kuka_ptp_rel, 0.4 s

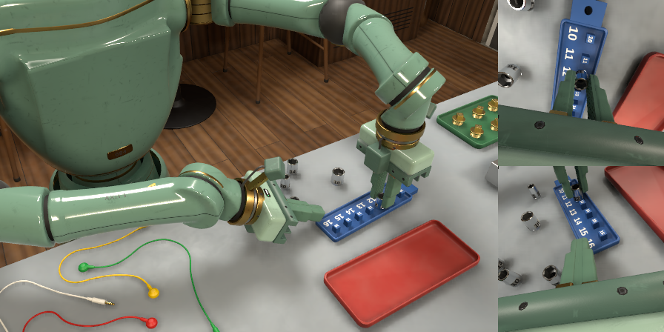R joints 95 12 -85 80 -103 30 -19, 631 156 24, 26 85 -46, 96 -29 1, 0. L joints 109 35 -84 68 127 -117 -21, 670 270 31, 1 0 -100, 100 -6 1, 16. Torso joints 136. Camera 1001 -234 575, -62 44 -65, 58 82 0

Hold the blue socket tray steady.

R: PTP_REL {A1 0.03, A2 0.03, A3 -0.02, A4 0.11, A5 -0.12, A6 -0.01, A7 0.16}
L: PTP_REL {A1 0.01, A2 0.15, A3 -0.03, A4 0.46, A5 -0.09, A6 0.10, A7 0.24}
L: GRIP(26.8)
